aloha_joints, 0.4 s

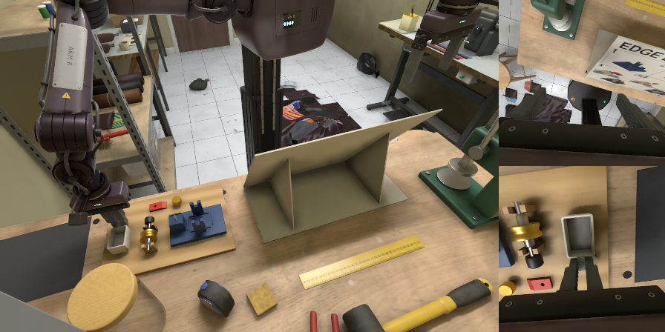R joints -16 101 -23 78 -52 18 97, 320 -646 926, 0 0 -100, -23 -97 0, 11. L joints 134 29 -119 105 -76 35 160, 463 128 1184, 0 0 -100, 0 -100 0, 110. Torso joints 821. Base. Camera 799 -479 1466, -65 28 -71, 44 89 -6
[2.341, 0.512, -2.077, 1.830, -1.319, 0.610, 2.795, 1.00, -0.287, 1.771, -0.404, 1.359, -0.914, 0.322, 1.695, 0.10, 0.821, 0.000, 0.000, 0.000]

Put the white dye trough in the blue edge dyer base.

[2.340, 0.514, -2.078, 1.832, -1.318, 0.608, 2.795, 1.00, -0.129, 1.998, -0.575, 1.525, -0.865, 0.450, 1.537, 0.00, 0.821, 0.000, 0.000, 0.000]
